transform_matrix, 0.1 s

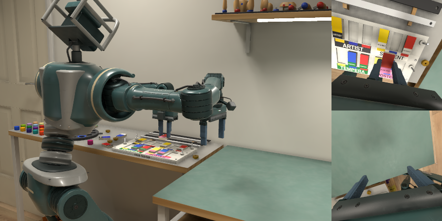R 361 -383 163, 1 -1 -100, -99 -14 0, 110. L 448 -26 89, -1 1 -100, 29 -96 -1, 29. Base. Camera -618 -1192 514, 66 72 -19, 74 -68 1
right matrix: 0.142 -0.990 0.005 0.361 -0.990 -0.142 -0.006 -0.383 0.006 -0.005 -1.000 0.163; gripper: 0.110
left matrix: 0.958 0.288 -0.005 0.448 0.288 -0.958 0.006 -0.026 -0.003 -0.007 -1.000 0.089; gripper: 0.029
base: 0.000 0.000 0.000

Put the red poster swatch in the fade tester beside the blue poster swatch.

right matrix: 0.142 -0.990 0.005 0.361 -0.990 -0.142 -0.005 -0.383 0.006 -0.005 -1.000 0.163
left matrix: 0.958 0.288 -0.002 0.432 0.288 -0.958 0.002 -0.078 -0.002 -0.003 -1.000 0.081; gripper: 0.020
